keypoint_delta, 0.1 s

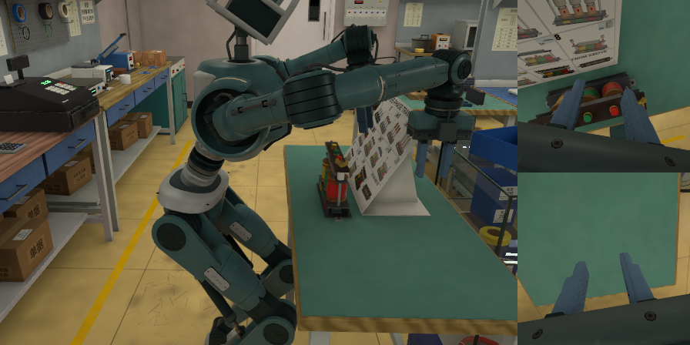R 355 328 827, 0 100 0, 100 0 0, 38. L 271 299 1059, 17 98 -10, -48 -1 -88, 43. Base. Camera 525, 0 37 93, 100 0 0

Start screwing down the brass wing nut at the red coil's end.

R486500517500500498500500503 L530485529501499498510498492
